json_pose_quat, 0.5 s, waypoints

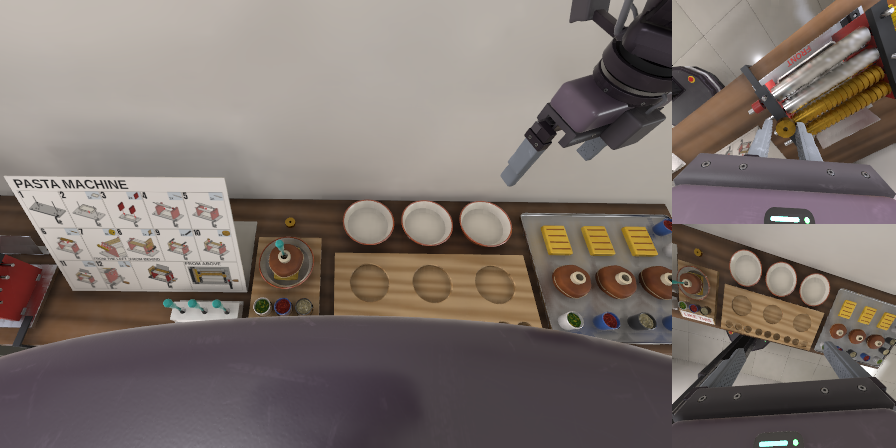R 377 -276 438, 0 0 -100, 34 -94 0, 110. L 315 727 144, 0 1 -100, 64 76 0, 32. Base. Head 0 63. Camera 118 2 771, 45 0 -89, 0 -100 0
{"right": {"position": [0.377, -0.276, 0.438], "rotation": [0.000, 0.985, 0.174, -0.001], "gripper": 0.110}, "left": {"position": [0.315, 0.727, 0.144], "rotation": [0.003, -0.343, -0.939, -0.003], "gripper": 0.032}, "base": [0.000, 0.000, 0.000], "head": [-0.001, 1.099]}

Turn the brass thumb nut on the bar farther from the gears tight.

{"left": {"position": [0.315, 0.728, 0.145], "rotation": [0.002, 0.191, -0.982, -0.001]}}
